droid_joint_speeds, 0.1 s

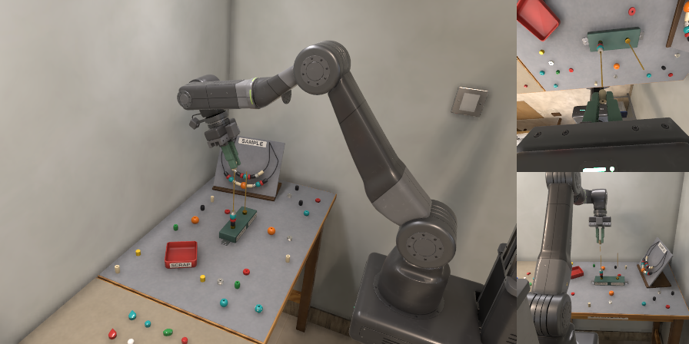R joints 3 49 54 -1 103 -4, 594 -101 259, -43 0 -90, 0 -100 0, 12. Torso joints 443. Base. Camera 162 775 748, 33 -82 -47, -91 -40 5

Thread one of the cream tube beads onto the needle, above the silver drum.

[0.00, 0.02, 0.02, 0.00, -0.04, 0.00, 0.92, 0.000, 0.000, 0.000, 0.00]
